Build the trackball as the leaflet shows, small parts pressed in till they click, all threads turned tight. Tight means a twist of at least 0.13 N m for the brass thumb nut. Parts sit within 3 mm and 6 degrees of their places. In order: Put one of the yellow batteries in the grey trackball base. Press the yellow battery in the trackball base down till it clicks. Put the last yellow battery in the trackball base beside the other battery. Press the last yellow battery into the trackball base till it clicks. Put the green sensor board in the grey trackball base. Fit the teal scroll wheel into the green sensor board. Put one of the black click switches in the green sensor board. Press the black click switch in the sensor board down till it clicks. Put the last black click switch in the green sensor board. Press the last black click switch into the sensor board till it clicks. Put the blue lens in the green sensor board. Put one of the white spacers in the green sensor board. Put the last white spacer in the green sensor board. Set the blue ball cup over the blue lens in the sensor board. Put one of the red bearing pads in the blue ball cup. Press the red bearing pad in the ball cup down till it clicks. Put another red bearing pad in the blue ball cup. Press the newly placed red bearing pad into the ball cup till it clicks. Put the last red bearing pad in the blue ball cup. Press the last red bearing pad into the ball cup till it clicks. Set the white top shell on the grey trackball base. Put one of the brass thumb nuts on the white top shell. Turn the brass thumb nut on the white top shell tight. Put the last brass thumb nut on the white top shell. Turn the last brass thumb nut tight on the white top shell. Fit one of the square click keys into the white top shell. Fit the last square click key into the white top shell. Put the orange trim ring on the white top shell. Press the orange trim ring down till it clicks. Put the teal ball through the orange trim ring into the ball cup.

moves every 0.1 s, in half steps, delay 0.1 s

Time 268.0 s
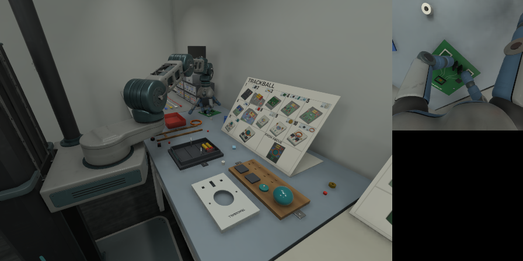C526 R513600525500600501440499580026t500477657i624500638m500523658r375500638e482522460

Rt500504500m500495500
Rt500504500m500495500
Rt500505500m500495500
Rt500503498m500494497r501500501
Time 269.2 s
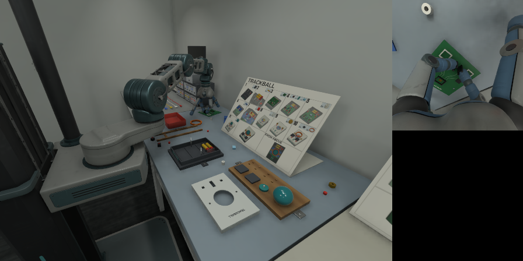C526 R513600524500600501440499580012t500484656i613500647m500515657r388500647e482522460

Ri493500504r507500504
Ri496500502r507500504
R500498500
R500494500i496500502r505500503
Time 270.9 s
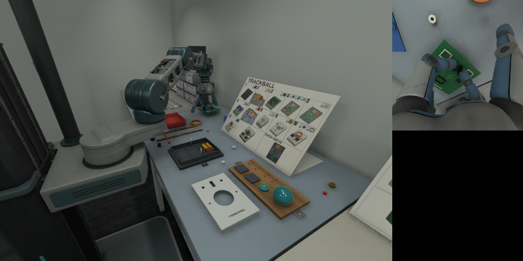C526 R511593520500600501440500580012t500484656i599500656m500515657r401500656e482513454

R474486396500504500500e496424410
R473488397500504500500
R474488396500504500500
R474490396499504502500
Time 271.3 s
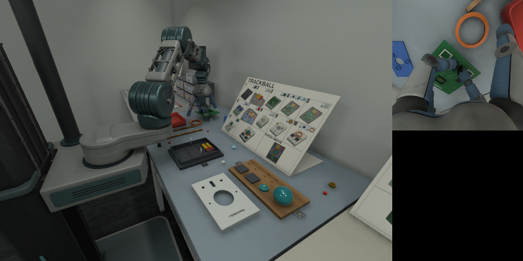C526 R506590498502600502443499582012t500484656i599500656m500515657r401500656e481496435

R473488397499506502500
R474488398
R474488398499504502500
R474490398499504502500
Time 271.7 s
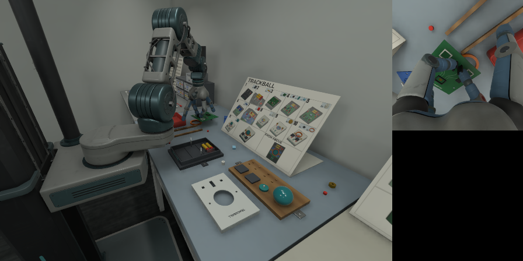C526 R501588476502600503446499584012t500484656i599500656m500515657r401500656e478485416

R474490398498506499500
R474488398498506499500
R473488397499504502500
R474488396499504502500
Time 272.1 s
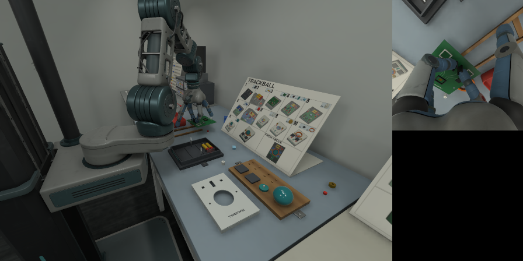C526 R496585454503600503449499586012t500484656i599500656m500515657r401500656e474478397

R474488398499504502500
R474490398500504500500
R474490398500504500500
R475488397497506501500
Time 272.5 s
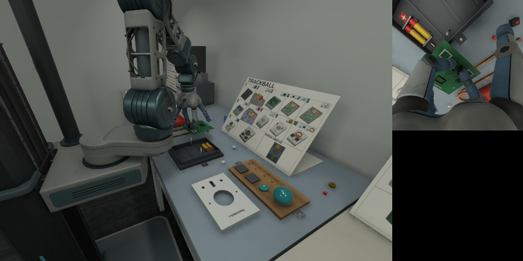C526 R490583432503600504452498588012t500484656i599500656m500515657r401500656e469474375

R476488399497506501500
R476490404
R477494411500504500500e460498418
R484506435e467496455
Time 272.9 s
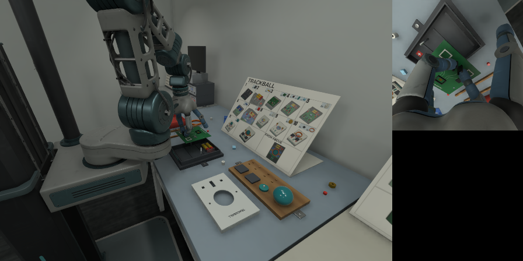C526 R485581410504600504455498589012t500484656i599500656m500515657r401500656e461474352

R488520462e479498489
R495516488
R499506497t500517491i501500499m500472481r499500499
hold
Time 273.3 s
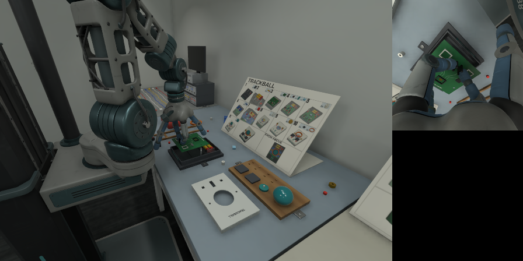C526 R483584401504600504456498590012t500484656i599500656m500515657r401500656e457474347

hold
R501506503499502502500i498500501r502500501
R502514501
R502514501
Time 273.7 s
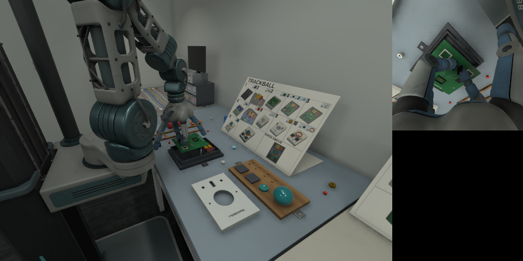C526 R483584401503600503456498590012t500484656i600500655m500515657r401500655e457474347

R500512500
R500510500e495504509
R500510500
R498506499
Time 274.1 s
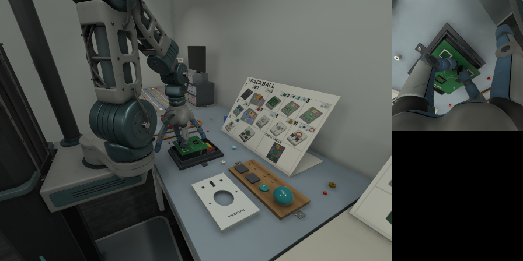C526 R483587401503600503457499590012t500484656i598500656m500515657r402500656e458474350

hold
hold
hold
hold
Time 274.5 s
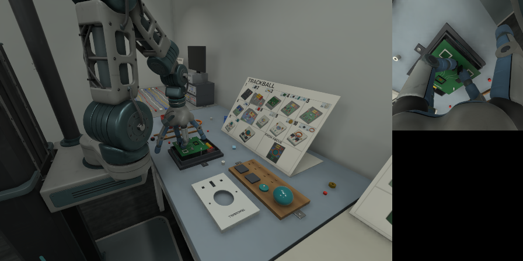C526 R483588401503600503457498590012t500484656i598500656m500515657r402500656e458474351

R500510500
R500522500
R500530500e504508522
R502530501e501510523
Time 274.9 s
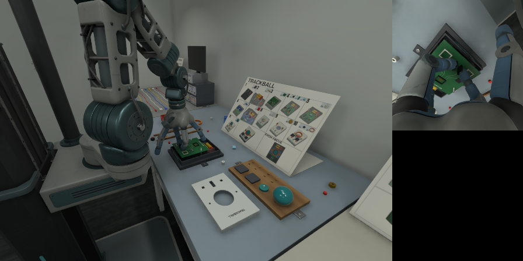C526 R483590401503600503457499590012t500484656i598500656m500515657r402500656e459475352

R498528499e502510522
R500524500e504508518
R500514500
R500504500
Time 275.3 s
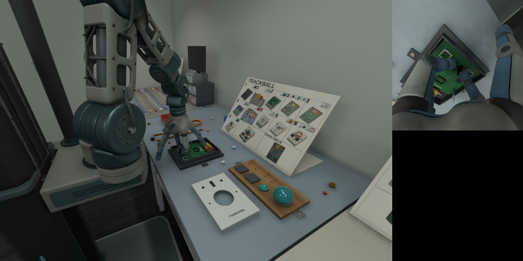C526 R483597401503600503457499590012t500484656i598500656m500515657r402500656e459477357

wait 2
Rt500509496m500485492
Rt500501500m500501500
Rt500498500m500502500
Rt500496500m500504500
Rt500496500
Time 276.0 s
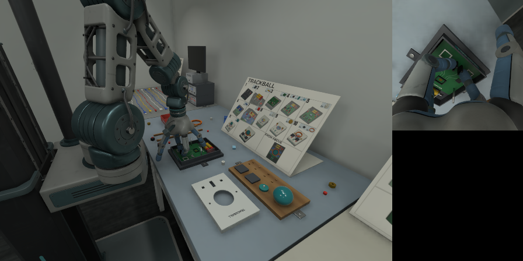C526 R483597401503600503457498590015t500483657i598500656m500517657r402500656e459477357

hold
Rt500499500i510500495m500503500r490500495
Rt500499500i515500491m500503500r485500491
R500490500i518500488r482500488
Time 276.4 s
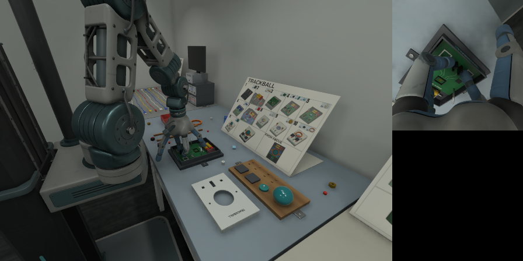C526 R483597401503600503457498590022t500479657i600500655m500520657r401500655e459477358

R500474500i515500489r484500488
R500462500i512500491r488500491
R500458500i508500494
R500468500r496500496
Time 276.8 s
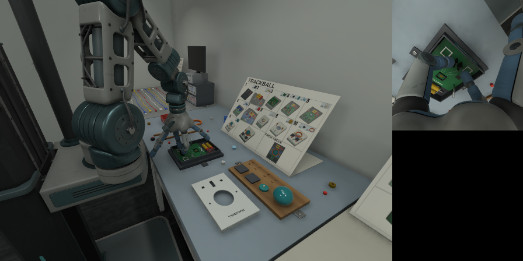C526 R483592401503600503457498590025t500478657i619500642m500522657r381500642e457476354

R500486500i502500498r498500498
Rt500499501
hold
hold
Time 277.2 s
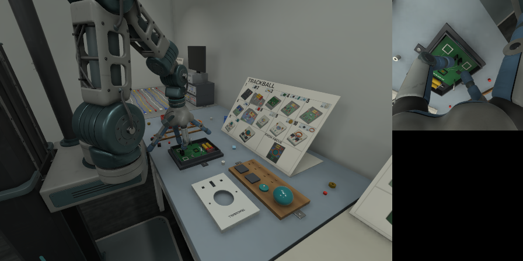C526 R483588401503600503457498590025t500478657i623500639m500522657r377500638e456475351

Rt500497501m500504502
Rt500480505m500521506
Rt500455506m500546507
Rt500444500m500561500
